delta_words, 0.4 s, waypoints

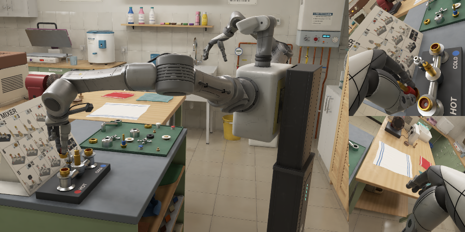R 232 226 1918, 0 100 0, -86 0 52, 104, tips 9 -10 133, 25 112 135, 7 113 135, -11 113 131. L -362 430 1047, 0 100 0, 47 0 -88, 9, tips 17 -39 134, 26 -65 135, 6 -63 134, -11 -47 60. Base. Camera 1464, 0 28 96, 100 -2 0

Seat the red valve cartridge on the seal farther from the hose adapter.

R left 1 L right 1 down 35 near 6 ccw 1 close 9t497486495i498509497m500505498r500501500 B500500500
